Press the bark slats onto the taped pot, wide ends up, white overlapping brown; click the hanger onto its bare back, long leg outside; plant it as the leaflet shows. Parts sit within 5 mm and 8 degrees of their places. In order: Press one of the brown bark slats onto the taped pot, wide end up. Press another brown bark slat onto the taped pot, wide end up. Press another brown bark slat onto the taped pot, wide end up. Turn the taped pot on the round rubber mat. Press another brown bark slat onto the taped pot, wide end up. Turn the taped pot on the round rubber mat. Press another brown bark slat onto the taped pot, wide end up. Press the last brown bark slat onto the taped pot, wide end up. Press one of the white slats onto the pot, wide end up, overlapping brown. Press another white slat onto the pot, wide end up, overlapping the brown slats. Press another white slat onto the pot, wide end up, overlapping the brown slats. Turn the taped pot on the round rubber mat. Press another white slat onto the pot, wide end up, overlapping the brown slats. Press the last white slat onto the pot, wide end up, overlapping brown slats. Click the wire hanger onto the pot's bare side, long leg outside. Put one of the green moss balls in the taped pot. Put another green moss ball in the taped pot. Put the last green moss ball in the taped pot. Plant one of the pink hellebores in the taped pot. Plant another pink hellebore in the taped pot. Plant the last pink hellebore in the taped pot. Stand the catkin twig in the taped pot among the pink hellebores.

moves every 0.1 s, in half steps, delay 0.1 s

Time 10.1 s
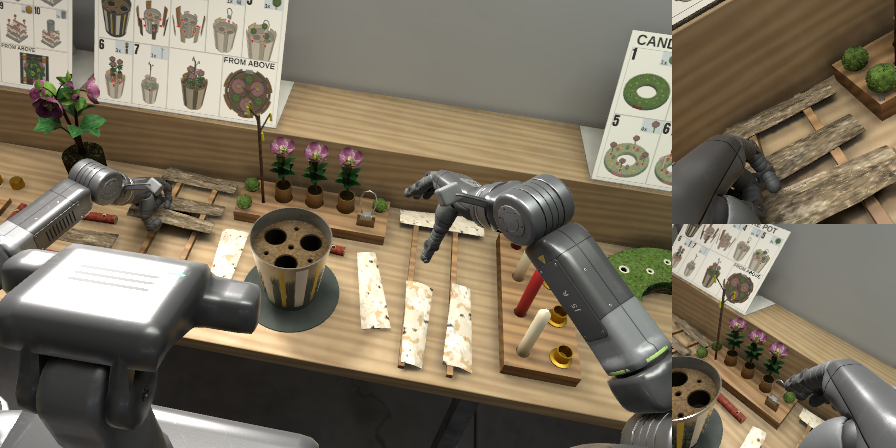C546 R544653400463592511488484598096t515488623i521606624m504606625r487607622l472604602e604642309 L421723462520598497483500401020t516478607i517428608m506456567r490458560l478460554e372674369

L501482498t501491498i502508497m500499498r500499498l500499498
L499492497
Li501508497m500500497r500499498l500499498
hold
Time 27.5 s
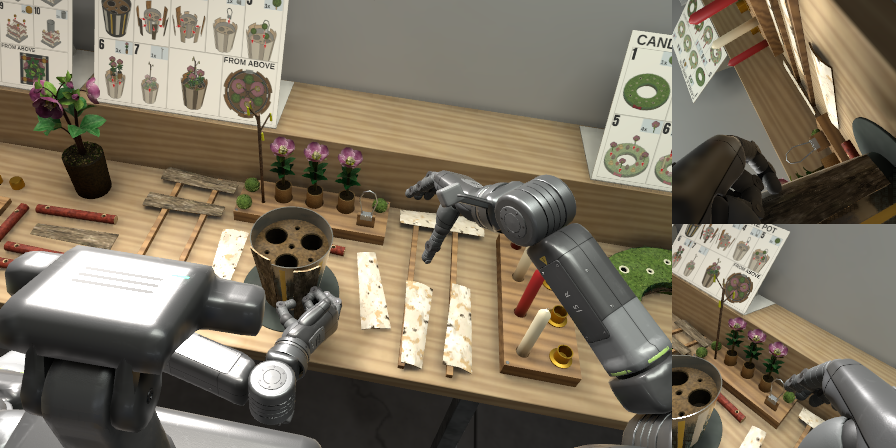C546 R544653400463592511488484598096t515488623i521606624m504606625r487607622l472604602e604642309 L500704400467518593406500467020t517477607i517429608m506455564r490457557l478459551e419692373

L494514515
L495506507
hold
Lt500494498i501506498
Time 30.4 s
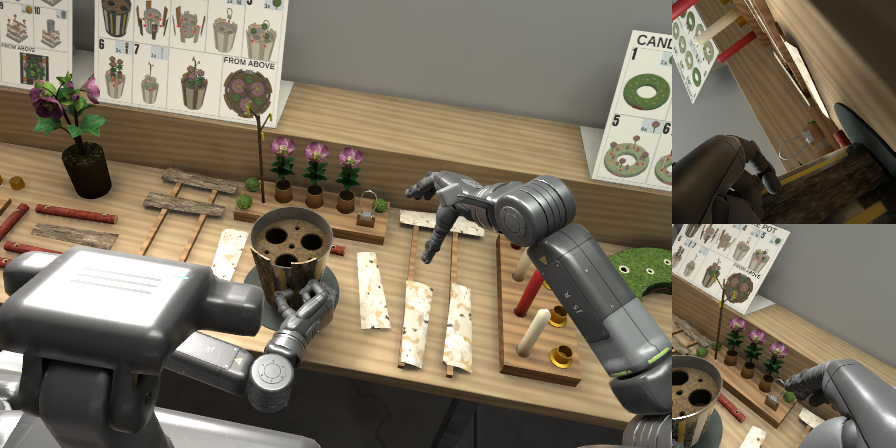C546 R544653400463592511488483598096t515488623i521606624m504606625r487607622l472604602e604642309 L498709409468509594405500468020t517478606i517429607m506455563r490457557l478459551e416691374

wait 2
L497498501t500495499i501504499
Lt500500499i500501500
L498494499t500499500
L498492499
L498490499t500499500
L496490499
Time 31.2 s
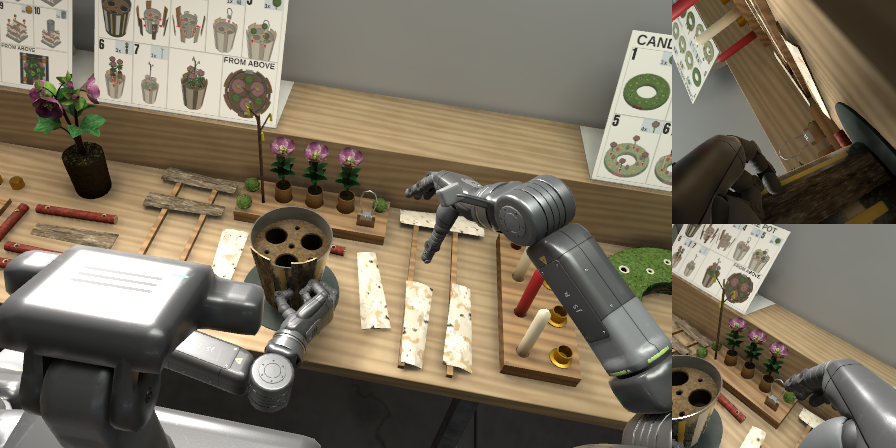C546 R544653400463592511488484598096t515488623i521606624m504606625r487607622l472604602e604642309 L498708409468509594405500467021t518478607i517429608m506455563r490457556l478459551e416691374

hold
Li500501500
L497496501
hold
Lt499498500
hold
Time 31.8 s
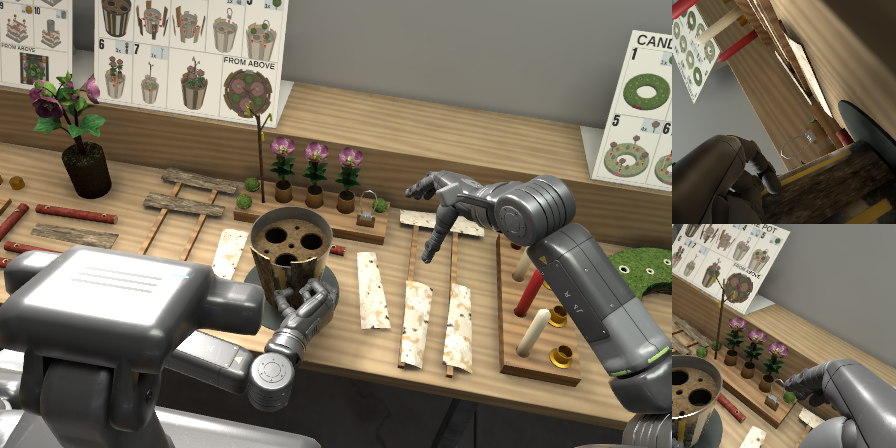C546 R544653400463592511488484598096t515488623i521606624m504606625r487607622l472604602e604642309 L498707409468509594405500467021t518478607i517429608m506455563r490457556l478459551e416691374

Lt497505500i499495500
Lt495507500i499493499m500501505r500500503l500500503
Lt495507500i499492500m500502507r500501504l500501503
Lt500503500i499497500m500501509r500502507l501502506
Lt503500500m500500506l501501504
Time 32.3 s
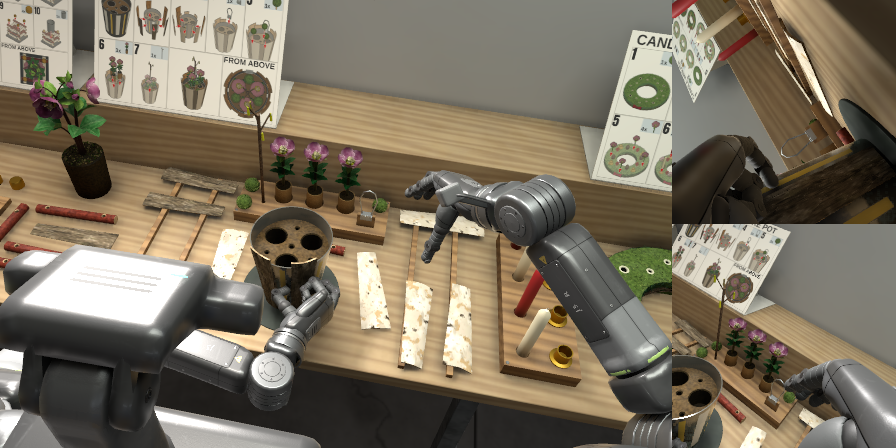C546 R544653400463592511488484598096t515488623i521606624m504606625r487607622l472604602e604642309 L498707409467509594405500467030t513485607i516422607m506457568r490458559l478459554e416691374

Li500501500m500499504r500500503l500500503
Lr500500502l500500502
Lr500500502
Lm500500501
L499498497l501500501
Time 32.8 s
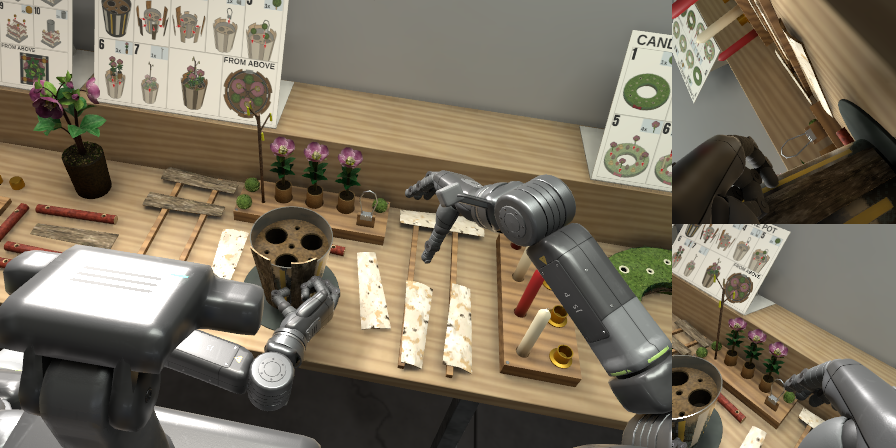C546 R544653400463592511488484598096t515488623i521606624m504606625r487607622l472604602e604642309 L498707409467509594405500467030t516484607i516422608m506456574r490459565l478460558e416691374

L500498496r500501501
L499498491
L502496484
L506494472e518502498
L510490463
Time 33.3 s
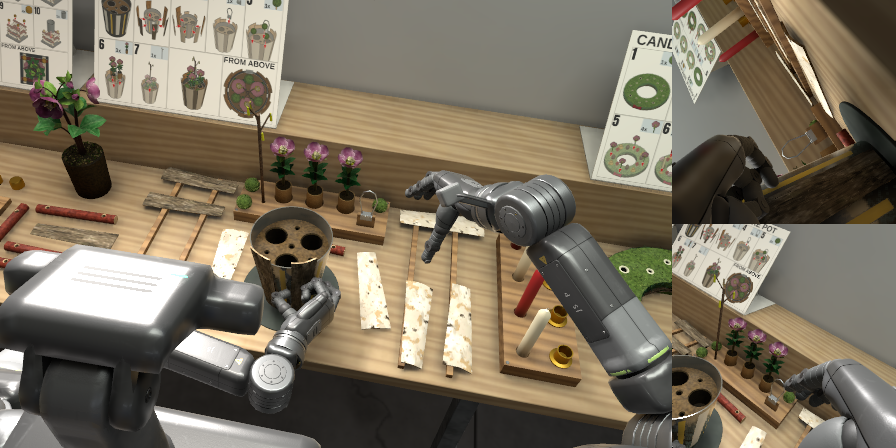C546 R544653400463592511488484598096t515488623i521606624m504606625r487607622l472604602e604642309 L498707408468509594405500467030t516484607i516422608m506456574r490460566l479460559e416691374

L512488457
L513488460
L510490469
L503492480
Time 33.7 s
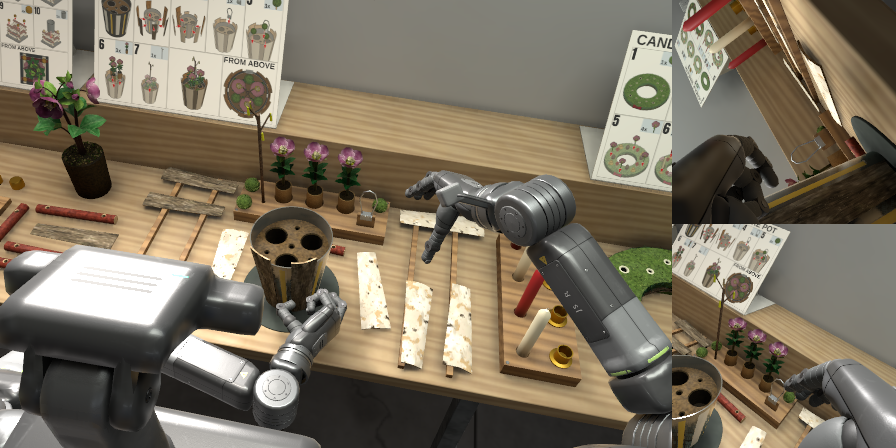C546 R544653400463592511488484598096t515488623i521606624m504606625r487607622l472604602e604642309 L501706400468509594405500468030t516484607i516422608m506456574r490460566l479460559e421692373

L499496491
hold
hold
L499484497497502497500
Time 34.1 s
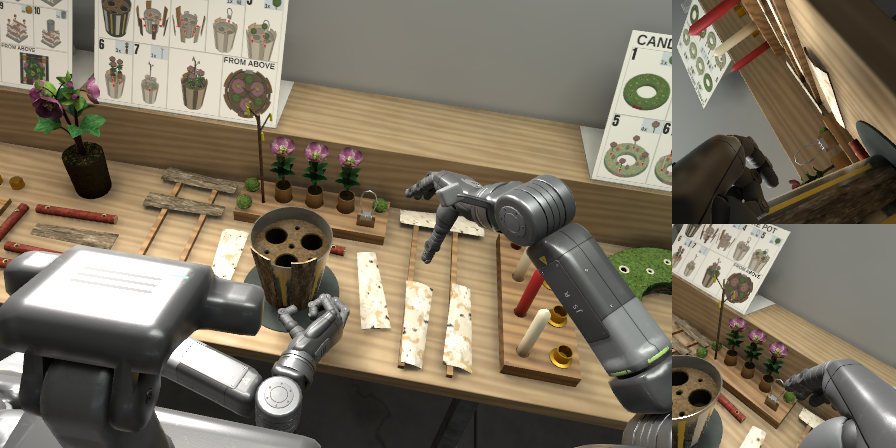C546 R544653400463592511488484598096t515488623i521606624m504606625r487607622l472604602e604642309 L502705398468509594405500467030t516484607i516422608m506456574r490460566l479460559e422693372

L500464496489506494500
L498434493481510488500e488474519
L496412494472514485500e483464523
L491398496464516478500e474462524
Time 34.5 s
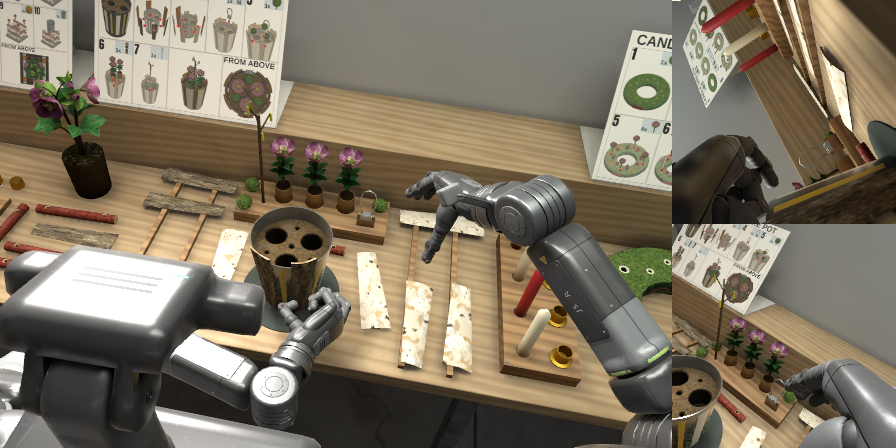C546 R544653400463592511488484598096t515488623i521606624m504606625r487607622l472604602e604642309 L502699397472516594404502471030t516484607i516422608m506456574r490460566l479460559e421691374

L481392504457518473500
L467402513455516468500
L453420523453512467500
L437442532454508463500
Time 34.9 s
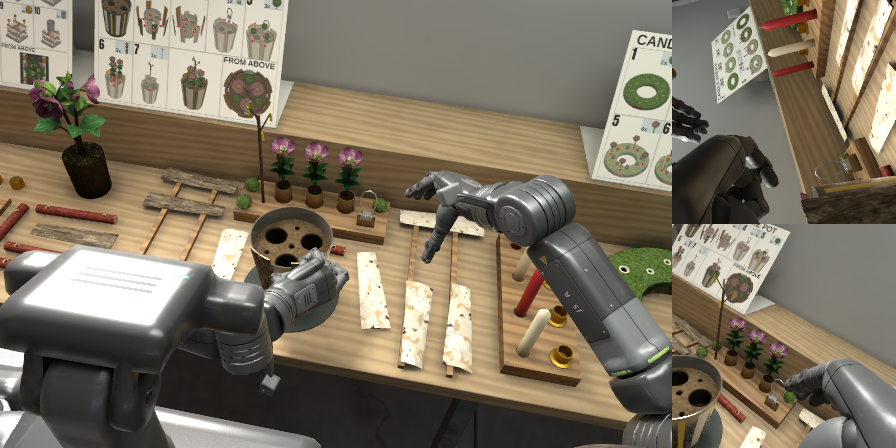C546 R544653400463592511488484598096t515488623i521606624m504606625r487607622l472604602e604642309 L500680398488546588403513480030t516484607i516422608m506456574r490460566l479460559e413684378

L423458539455504461500
L409476549455500461500
L401486552455496461500
L396492553457492462500
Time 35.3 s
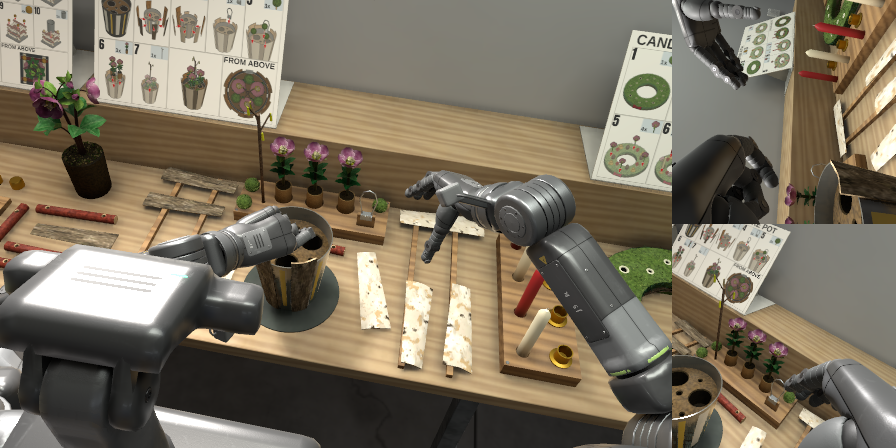C546 R544653400463592511488484598096t515488623i521606624m504606625r487607622l472604602e604642309 L486672405507572569408531477030t516484607i516422608m506456574r490460566l479460559e394684375

L397492551456488464500
L399486545455482468500
L401480541451480471500
L407474531452476475500
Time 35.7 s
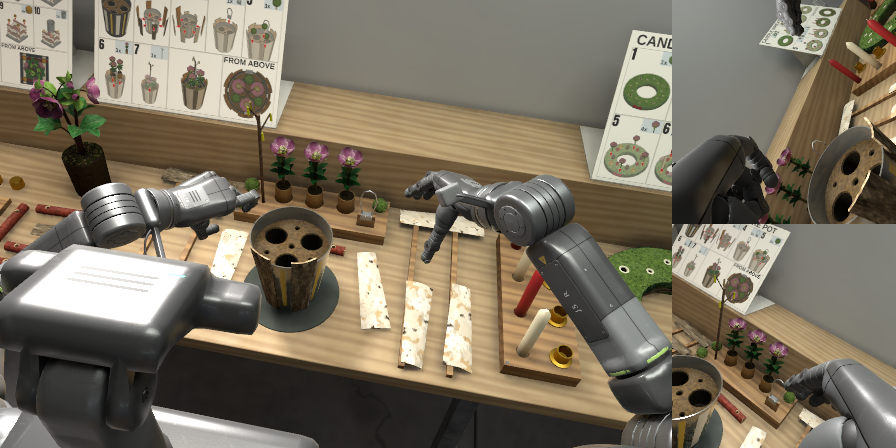C546 R544653400463592511488484598096t515488623i521606624m504606625r487607622l472604602e604642309 L466671414523587545420543458030t516484607i516422608m506456574r490460566l479460559e375684366

L413466527451474477500
L423456516451472481500
L429448512453470484500
L438446506457470488500
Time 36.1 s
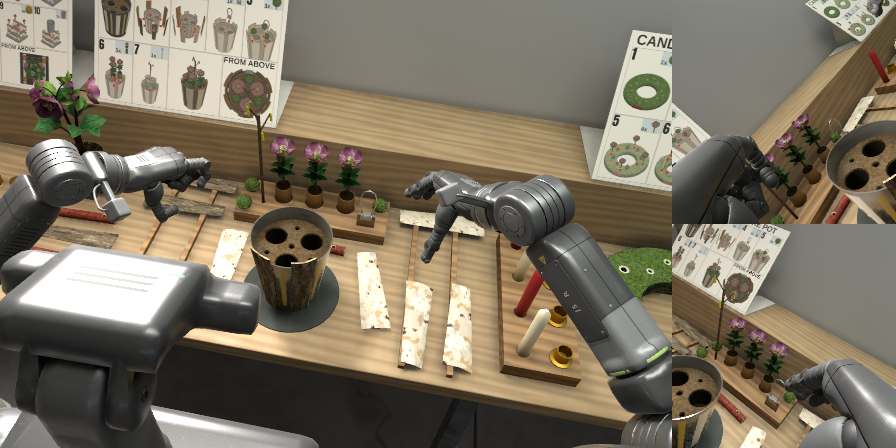C546 R544653400463592511488484598096t515488623i521606624m504606625r487607622l472604602e604642309 L449665419532593519437536432030t516484607i516422608m506456574r490460566l479460559e367679363

L448450502463472490500
L464460499471478493500
L477474498480486497500
L487486499490492498500
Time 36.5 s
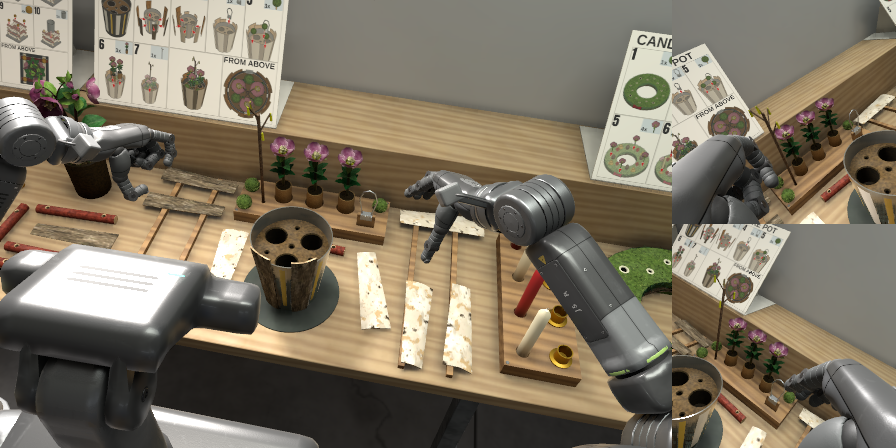C546 R544653400463592511488484598096t515488623i521606624m504606625r487607622l472604602e604642309 L439655419538592501454520414030t516484607i516422608m506456574r490460566l479460559e365671365

hold
hold
hold
hold
hold
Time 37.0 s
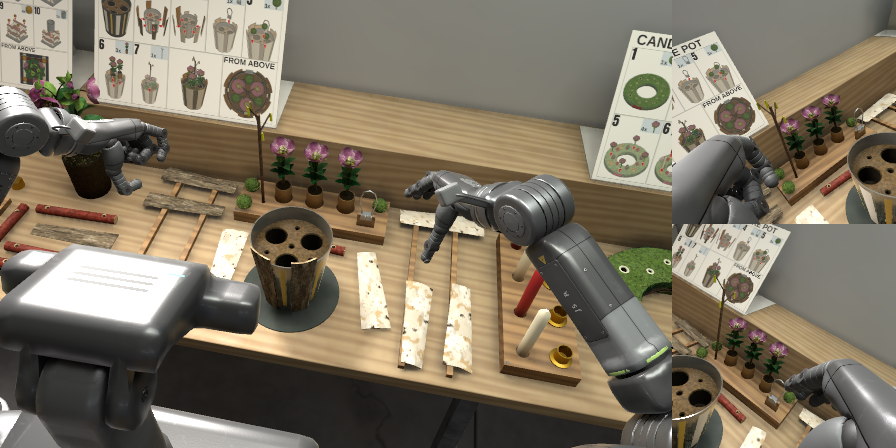C546 R544653400463592511488484598096t515488623i521606624m504606625r487607622l472604602e604642309 L437653419539592498457516411030t516484607i516422608m506456574r490460566l479460559e365670366

L501500498
hold
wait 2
B501504500
B505515500
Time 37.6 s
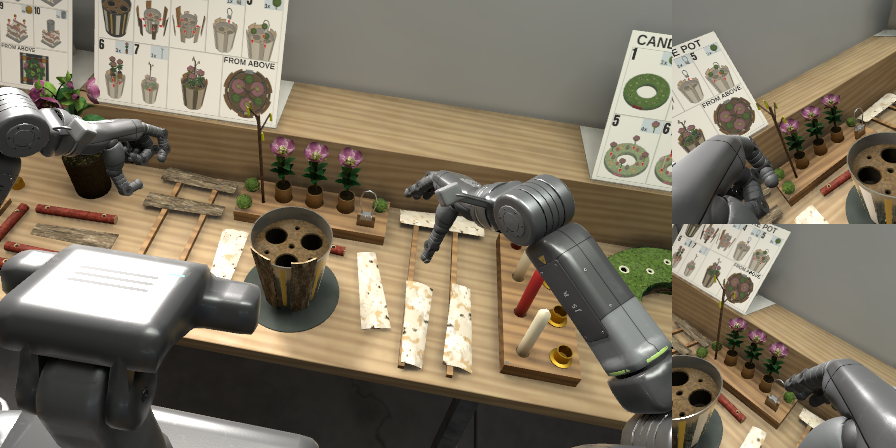C546 R544653400463592511488484598096t515488623i521606624m504606625r487607622l472604602e604642309 L437654419539592498457516411030t516484607i516422608m506456574r490460566l479460559e365670366

B510530500
L488502504 B514543500
B516549500
B517550499
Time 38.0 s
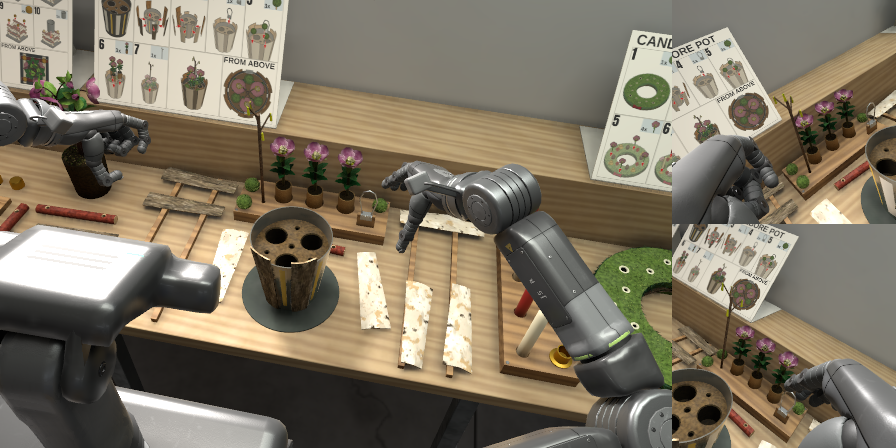C546 R532653406463592511488483598096t515488623i521606624m504606625r487607622l472604602e594642315 L425653425539592498457516411030t516484607i516422608m506456574r490460566l479460559e354670370

B515544499
B510531500
R514498490501500503500 B505515500
hold
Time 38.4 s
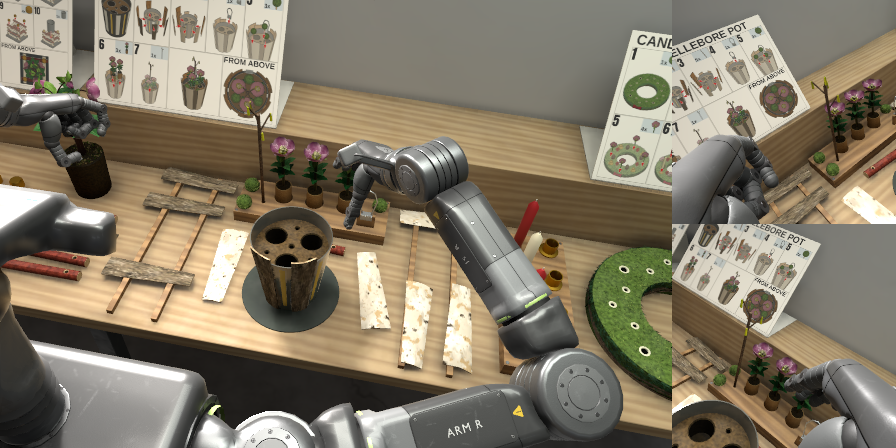C546 R514653416463592511488484598096t515488623i521606624m504606625r487607622l472604602e577642323 L408654435539592497457516411030t516484607i516422608m506456574r490460566l479460559e338670380

hold
R503500497
hold
hold
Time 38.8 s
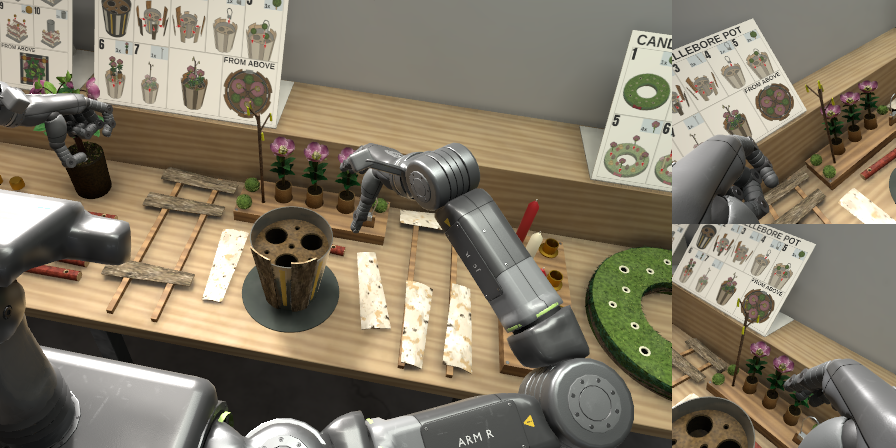C546 R518653414462592511489483598096t515488623i521606624m504606625r487607622l472604602e576642323 L411653433538592498457516411030t516484607i516422608m506456574r490460566l479460559e338670381

hold
hold
hold
hold
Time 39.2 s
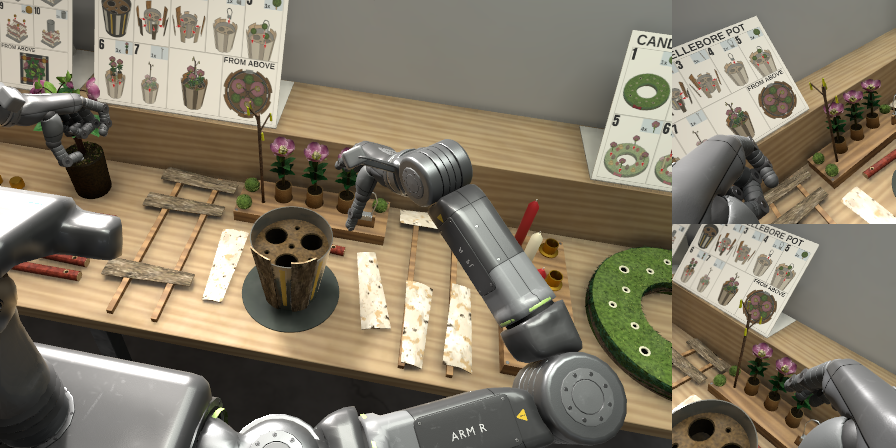C546 R516653415463592511488483598096t515488623i521606624m504606625r487607622l472604602e576642323 L410654434539592498457516411030t516484607i516422608m506456574r490460566l479460559e337670381

Ri499500500m500496500
Ri497500500m500476497r500484501l500495502
Ri496500500m501449480r500456492l502471507
Ri495500500m502444456r502437465l506442492
